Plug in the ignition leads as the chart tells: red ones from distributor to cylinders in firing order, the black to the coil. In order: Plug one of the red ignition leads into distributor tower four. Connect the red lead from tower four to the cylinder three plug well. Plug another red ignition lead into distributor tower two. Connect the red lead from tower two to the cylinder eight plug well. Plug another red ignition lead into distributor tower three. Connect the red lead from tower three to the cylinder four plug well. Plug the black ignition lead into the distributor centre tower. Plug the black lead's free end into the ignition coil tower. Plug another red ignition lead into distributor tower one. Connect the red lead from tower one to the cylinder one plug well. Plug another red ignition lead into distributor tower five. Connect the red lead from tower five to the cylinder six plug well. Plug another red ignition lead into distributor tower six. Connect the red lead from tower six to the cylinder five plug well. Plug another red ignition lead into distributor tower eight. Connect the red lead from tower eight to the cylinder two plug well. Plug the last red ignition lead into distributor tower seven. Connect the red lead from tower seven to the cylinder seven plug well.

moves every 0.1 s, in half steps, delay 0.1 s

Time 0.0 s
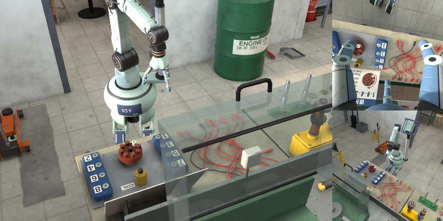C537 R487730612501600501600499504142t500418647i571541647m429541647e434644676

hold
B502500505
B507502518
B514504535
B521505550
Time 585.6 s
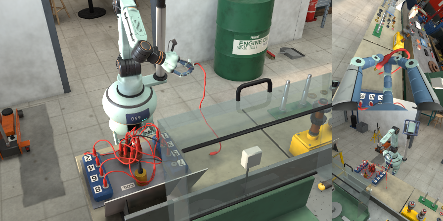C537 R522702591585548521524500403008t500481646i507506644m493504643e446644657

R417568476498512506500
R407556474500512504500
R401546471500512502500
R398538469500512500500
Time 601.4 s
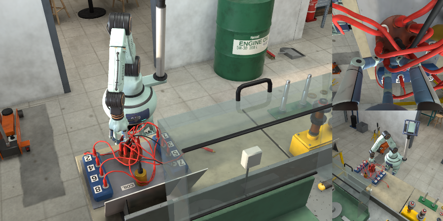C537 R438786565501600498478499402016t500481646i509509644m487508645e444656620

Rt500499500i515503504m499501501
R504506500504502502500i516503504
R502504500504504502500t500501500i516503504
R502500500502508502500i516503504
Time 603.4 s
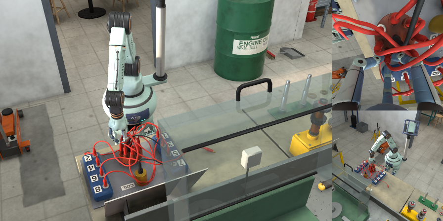C537 R437785565500600499465499406018t500483647i516508647m485509647e444656621

R500502498t500505498i497499499m505497498
Rt500509496i492497496m509495495
Rt500513495i488494493m513493493
Ri488494493
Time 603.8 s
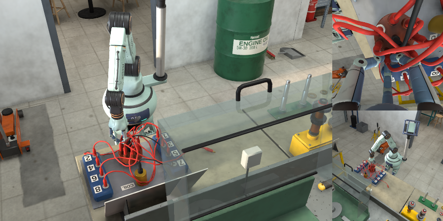C537 R437785565500600499465499406012t500485647i513507646m490506645e444656621

hold
Ri490495494m508495495
Rt500510496i491496495m507496496
Rt500509496i492496496m506496497
Rt500508496i493497496m505497497
Rt500507497i494497497m504497498
hold
Rm503498498
R500502500500502500500
R502502500498502502500t500506497i495498497
R502506500i495498498
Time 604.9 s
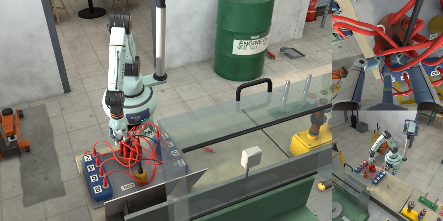C537 R437785565500600499464499407011t500485647i513507646m491506645e444656621

R502512500
R502518498t500508497i493496497m505496497
R500524498t500509496i491494495m508495496
R500528498t500511495i488493494m510493495
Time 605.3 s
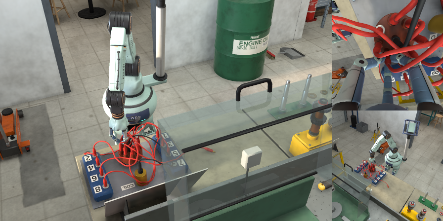C537 R438785565499600498464498407011t500486646i513507646m491506644e444656621

R500534500t500512495i487493493m511493494
R500538498t500514494i485491492m513491493
R500540498504500500500t500515493i483490490m515490491
Rt500517492i481489489m517489490
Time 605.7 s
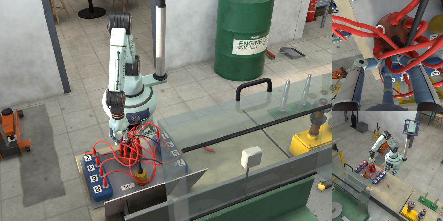C537 R437786565500600497464497407009t500487645i512508645m491506644e444656620

Ri480488488m518488489
Rt500518491i479487487m519487488
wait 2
R498536502496500494500t500519490m519487487
R496534506491500486500i478487486
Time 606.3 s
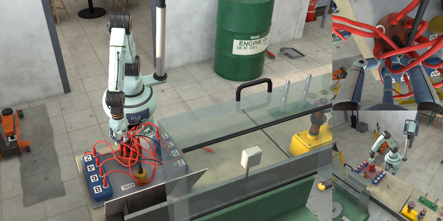C537 R437786565501600497465497406009t500487645i512508644m492507643e444656620

R496534504494500490500m520487487
R498534500i478486485
R502532498
R502534498
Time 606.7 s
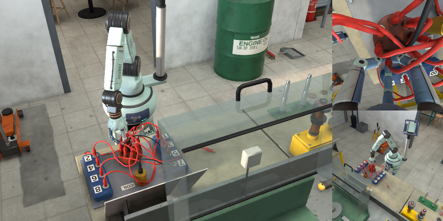C537 R437788566507599491465494407009t500488645i512508644m492507643e442656622

hold
Rt500520490i476485485m521485486
R502532500t500520489i475485484m522485485
Rm522485484
hold
R500532498
hold
R502532498
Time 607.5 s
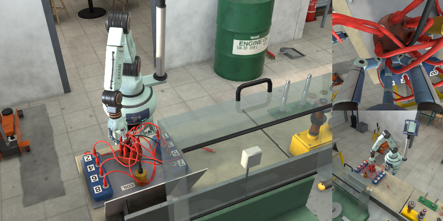C537 R437788566507599491465494407009t500488644i512508644m493507643e442656622

hold
Rt500521489i475484483
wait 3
R504520498512500507500t500518491i477486486m519486487
R504510496519500513500t500506496i489492494m507493495
R504508496515500511500t500493500i503500500m493501501
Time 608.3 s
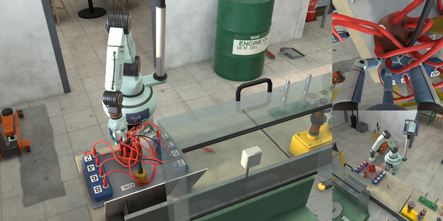C537 R437787566504600495465497406009t500488645i512508645m492507644e442656621

R502508498t500489501i508504502m488505503
Rt500489502i510506503m487507503
R500506502i512506503
R502500500t500498501i512506503m496502501
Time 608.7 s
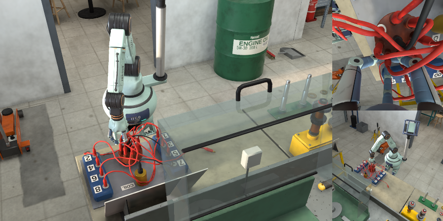C537 R437787566501600499465499406026t500476647i515509645m481511646e443657620

R502490498i511505502
R502468498502500502500i511505502m501499500
R502444498i512505503
R504410498i511504502
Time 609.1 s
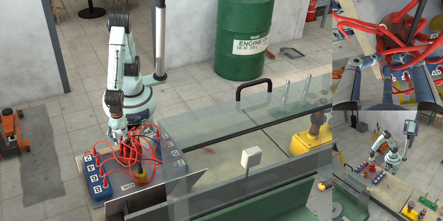C537 R437782566500600499464499407032t500476647i520512646m479512647e444655622

R508386500502494500500
R526386503502480500500
R548402504502466500500i497498500
R568442505502452498500i494497499
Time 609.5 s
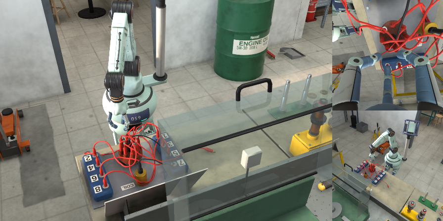C537 R441759566500600499474499403038t500476647i528515648m479512647e445649637

R580480506502442498500i493497499
R584500506502440498500
R586506506502440496500
R586506506502438496500
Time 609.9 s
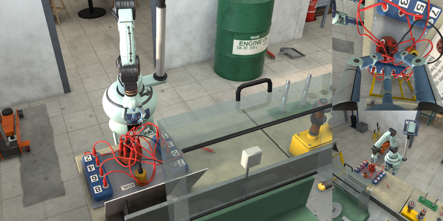C537 R459754567501600500517500402033t500476647i522512647m479512647e448648642

R586506506502438496500
R584506506502440496500
R584508506502440496500
R584508508502440496500
